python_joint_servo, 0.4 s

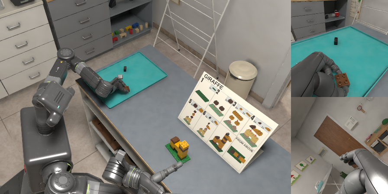R joints 77 20 13 133 -20 -101 77, 451 -445 424, 99 -11 6, -12 -99 11, 96, tips 15 -12 123, 21 106 124, 4 106 125, -13 107 122, -28 104 102. L joints 100 67 -98 132 35 -102 162, 499 346 24, 63 -5 -77, -8 -100 0, 17, tips 15 -25 125, 15 -68 126, 7 -44 74, -10 -40 66, -21 -40 59. Torso joints 159. Base. Camera 220 -716 1174, 24 62 -75, 94 -35 0
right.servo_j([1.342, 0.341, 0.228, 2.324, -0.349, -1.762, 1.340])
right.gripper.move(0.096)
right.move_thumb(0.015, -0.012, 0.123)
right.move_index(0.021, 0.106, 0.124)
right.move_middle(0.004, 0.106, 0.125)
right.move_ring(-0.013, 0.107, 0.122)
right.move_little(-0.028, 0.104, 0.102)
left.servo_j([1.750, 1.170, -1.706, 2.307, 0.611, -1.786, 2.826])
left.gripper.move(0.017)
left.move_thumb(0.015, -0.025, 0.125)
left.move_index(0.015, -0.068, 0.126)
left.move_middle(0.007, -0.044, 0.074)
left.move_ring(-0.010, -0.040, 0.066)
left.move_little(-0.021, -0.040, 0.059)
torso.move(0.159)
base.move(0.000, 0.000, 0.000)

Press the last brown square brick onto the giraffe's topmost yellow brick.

left.servo_j([1.765, 1.177, -1.692, 2.315, 0.629, -1.790, 2.806])
left.gripper.move(0.000)
left.move_thumb(0.016, -0.039, 0.121)
left.move_index(0.017, -0.053, 0.122)
left.move_middle(0.007, -0.044, 0.071)
left.move_ring(-0.010, -0.040, 0.063)
left.move_little(-0.020, -0.040, 0.056)
